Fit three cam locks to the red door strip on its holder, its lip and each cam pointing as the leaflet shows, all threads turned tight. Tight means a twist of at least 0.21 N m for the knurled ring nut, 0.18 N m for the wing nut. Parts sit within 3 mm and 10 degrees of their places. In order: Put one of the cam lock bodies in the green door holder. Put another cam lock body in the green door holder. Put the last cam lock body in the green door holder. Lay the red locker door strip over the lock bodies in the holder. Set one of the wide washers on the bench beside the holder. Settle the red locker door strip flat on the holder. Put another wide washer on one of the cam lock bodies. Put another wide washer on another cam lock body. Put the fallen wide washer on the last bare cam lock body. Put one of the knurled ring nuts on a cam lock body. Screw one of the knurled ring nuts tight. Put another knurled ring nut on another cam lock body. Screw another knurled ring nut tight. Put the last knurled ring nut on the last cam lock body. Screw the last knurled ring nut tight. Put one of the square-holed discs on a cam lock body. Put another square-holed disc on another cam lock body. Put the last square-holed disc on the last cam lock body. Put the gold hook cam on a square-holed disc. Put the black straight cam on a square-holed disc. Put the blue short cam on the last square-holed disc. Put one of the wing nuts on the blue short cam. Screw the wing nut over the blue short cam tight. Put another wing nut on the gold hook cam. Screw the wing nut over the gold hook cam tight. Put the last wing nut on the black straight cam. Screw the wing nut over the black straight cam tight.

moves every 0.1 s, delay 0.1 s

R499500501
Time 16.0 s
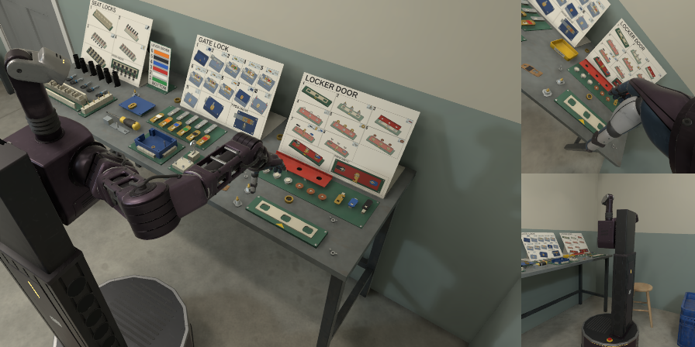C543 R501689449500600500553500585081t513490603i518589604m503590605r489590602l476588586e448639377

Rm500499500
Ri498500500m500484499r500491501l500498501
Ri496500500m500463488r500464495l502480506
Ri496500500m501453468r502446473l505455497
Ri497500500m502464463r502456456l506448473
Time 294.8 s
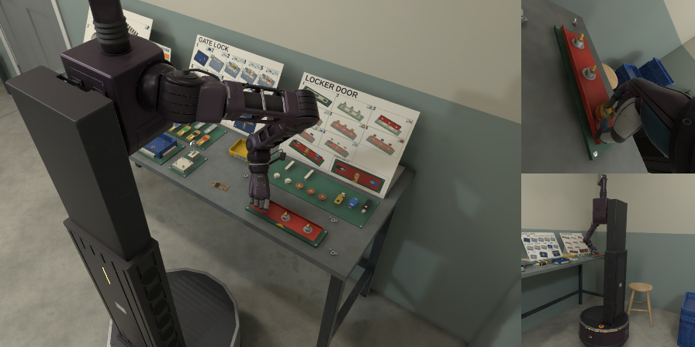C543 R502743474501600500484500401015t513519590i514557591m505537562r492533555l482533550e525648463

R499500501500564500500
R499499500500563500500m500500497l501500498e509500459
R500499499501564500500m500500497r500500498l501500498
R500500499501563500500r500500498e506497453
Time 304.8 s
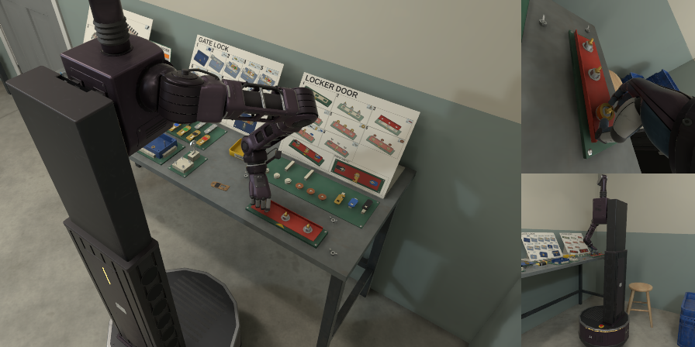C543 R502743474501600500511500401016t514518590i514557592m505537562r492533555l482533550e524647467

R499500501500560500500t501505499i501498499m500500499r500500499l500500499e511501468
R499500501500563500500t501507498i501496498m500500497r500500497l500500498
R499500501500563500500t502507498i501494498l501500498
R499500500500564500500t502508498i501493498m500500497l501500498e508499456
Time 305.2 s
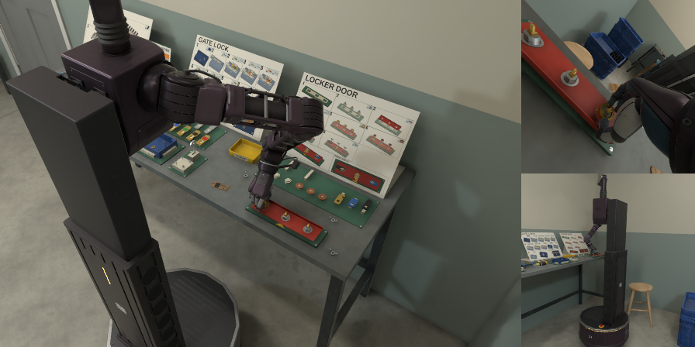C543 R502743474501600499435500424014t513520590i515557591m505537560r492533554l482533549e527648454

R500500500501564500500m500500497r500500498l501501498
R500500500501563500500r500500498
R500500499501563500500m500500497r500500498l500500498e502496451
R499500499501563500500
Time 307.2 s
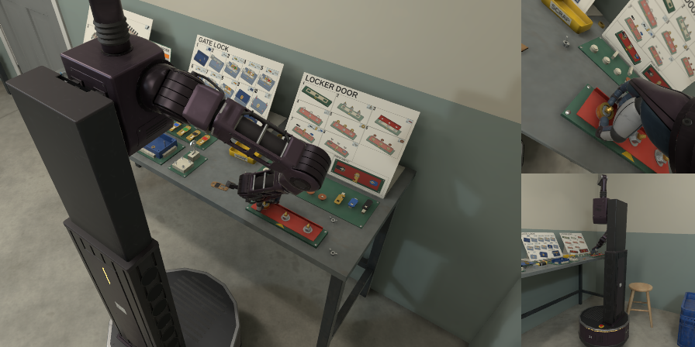C543 R503743474500600500556500583014t514521591i515558593m505538553r491535547l482535543e524652420

R499498502501458500500t499496500i500503499
R499498502500443500500
R499498501500437500500t500499500i500502500
R499499501500435500500m500499504r499499503l501498502
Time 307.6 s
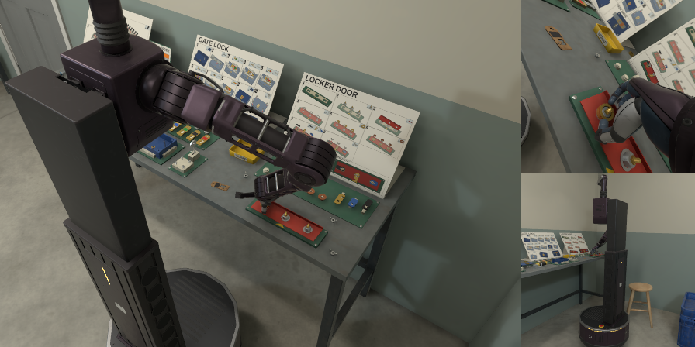C543 R503743474500600500492499600019t514517591i515561592m505538553r492535548l482535543e527645418

R499499501499435500500i499500500m500498506l500499504
R499499501499435500500m500499506r499501504l500499503
R499499501499435500500m500500505r500500504l500500502e504506530
R498500501500436500500m500500504l500500503
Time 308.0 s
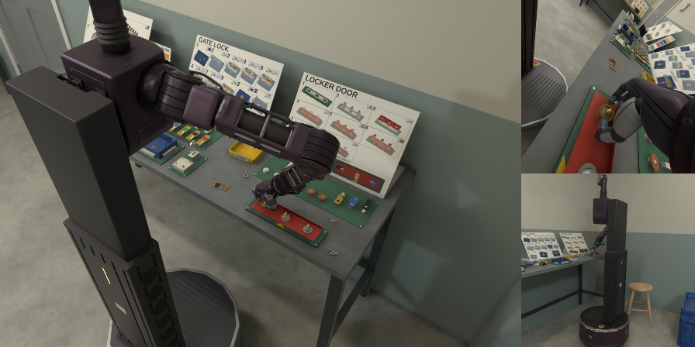C543 R503743474500600500417500556018t514518591i514561592m505536560r491534552l482533546e529645426

R498499502500436500500r500499503e503506546
R498499501499435500500r500500502
R499499501499434500500l500500501
R498500500499435500500e494503550
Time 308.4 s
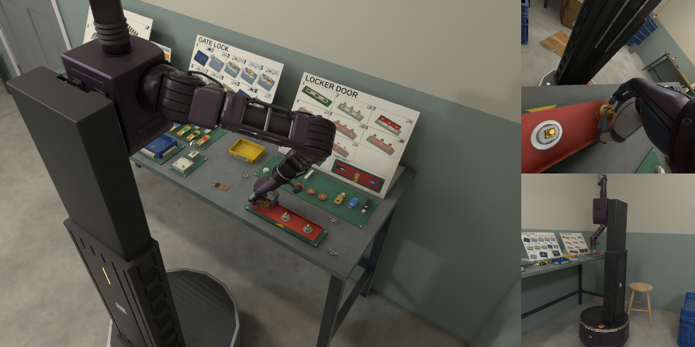C543 R502743474499600500408500461018t514518591i514561592m505536562r492534555l482533549e529647443

R498500500499436499500
R499499501500435499500l501500501e491498547
R499499501500435499500
R499500500500437500500
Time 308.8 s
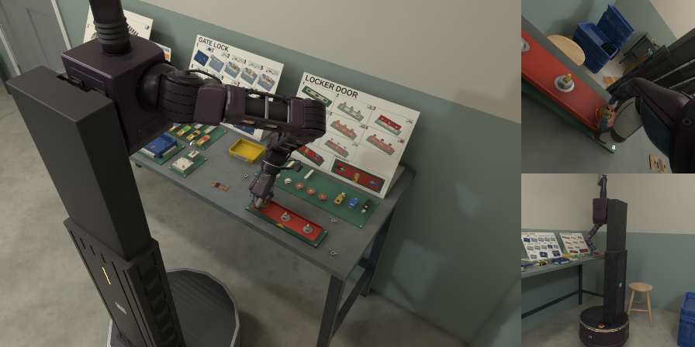C543 R502743474500600500461500408018t514518591i514561592m505536562r492534555l482533550e526647461

R498501500499440499500e487499534
R498502500500453499500
R498501501500475500500
hold
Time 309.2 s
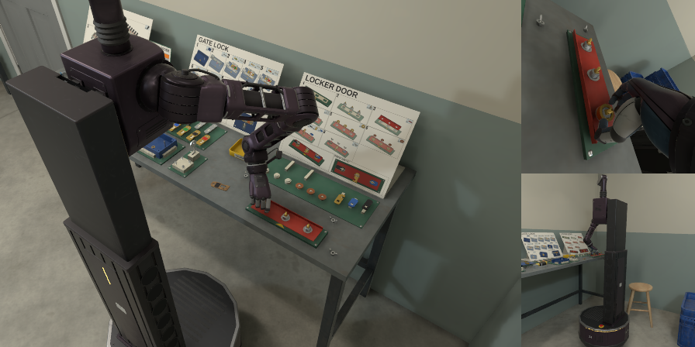C543 R502743474500600500523500403018t514518591i514561592m505536562r492534555l482533550e523647470

Rt499501500
hold
R498500500500501499500i501495500
R498500500500505499500
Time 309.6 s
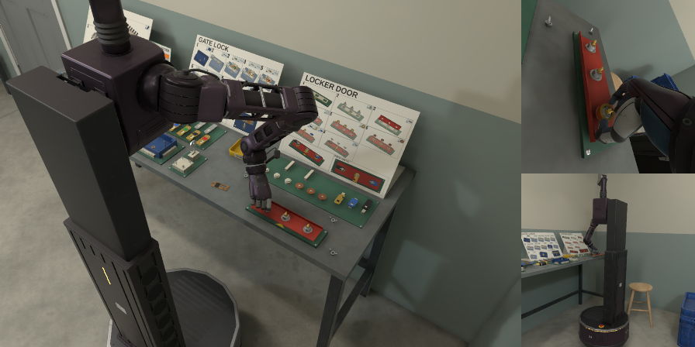C543 R502743474500600500523500403017t514518591i514560592m505536562r492534555l482533550e523647471

R499500500500513500500i500495500
R499500500500531500500t500501500i500499499
R499500501500550500500t501505499i501496498m500500499r500500499l500500499
R499500501500560500500t501509497i501492496m500500497r500500497l500500498e511501469
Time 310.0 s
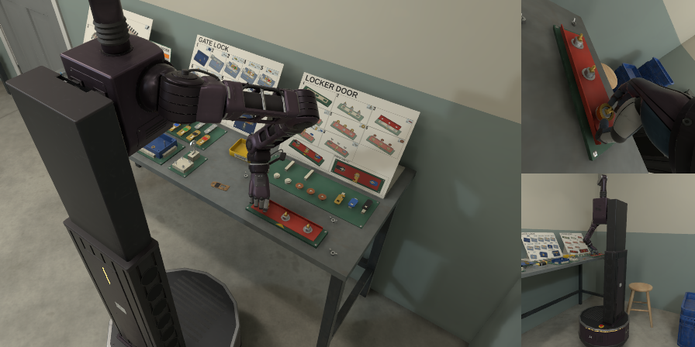C543 R502743474501600499473500404014t513519590i515556591m505536562r492534555l482533549e525648465

R499499501500563500500t502511497i502490496
R499500501500563500500m500500497l500500498
R500500500501563500500t502511496i502490496m500500497r500500498l501500498e509500456
R500500500501564500500r500500498
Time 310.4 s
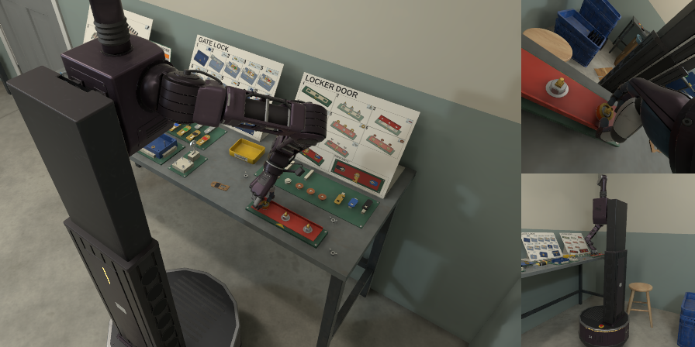C543 R502743475501600499409500458013t514520591i515556591m505536558r492534552l482533547e528648450

R500500499500564500500m500500497r500500498l500500498
R500500499500563501500r500500498l500500498e502495453
R499500498501563500500
R499500498500563500500m500500498r500500498l500501498
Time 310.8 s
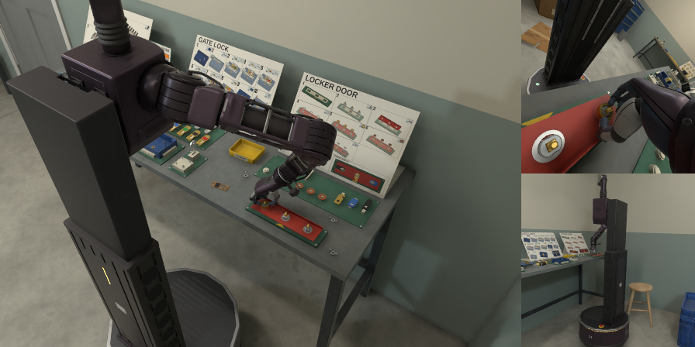C543 R503743475500600499405500533013t514521591i515556592m505536555r492534550l482533545e529646432

R499500498500563500500
R499500498501564500500
R498500498501563500500m500501499r500501499l500501499e496497479
R498500498500564500500
